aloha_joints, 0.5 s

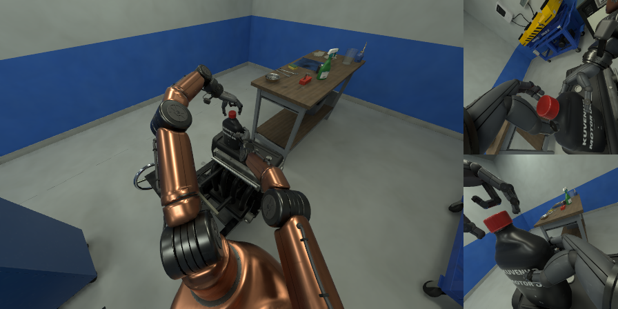R joints -47 98 5 38 4 -19 59, 498 490 1061, 0 97 -25, 100 0 -1, 48, tips 13 13 105, 18 73 106, 4 74 106, -11 74 102. L joints 62 47 48 46 -7 75 -79, 502 520 1158, 10 -9 -99, -74 66 -13, 56, tips 12 -4 104, 20 -74 105, 5 -73 105, -8 -34 54. Torso joints 217. Camera 35 56 1604, 46 46 -76, 71 -71 0
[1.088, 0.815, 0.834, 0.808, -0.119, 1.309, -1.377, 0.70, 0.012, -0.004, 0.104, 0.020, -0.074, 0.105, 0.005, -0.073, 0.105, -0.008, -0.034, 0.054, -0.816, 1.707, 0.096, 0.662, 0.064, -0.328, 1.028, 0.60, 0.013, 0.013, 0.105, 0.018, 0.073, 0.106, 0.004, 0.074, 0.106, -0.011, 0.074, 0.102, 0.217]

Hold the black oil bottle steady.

[1.066, 0.721, 0.762, 0.943, -0.169, 1.185, -1.228, 0.67, 0.012, -0.006, 0.104, 0.020, -0.073, 0.105, 0.005, -0.073, 0.105, -0.008, -0.033, 0.055, -0.813, 1.703, 0.098, 0.670, 0.061, -0.331, 1.030, 0.42, 0.016, 0.057, 0.086, 0.017, 0.047, 0.101, 0.003, 0.058, 0.103, -0.011, 0.068, 0.102, 0.217]
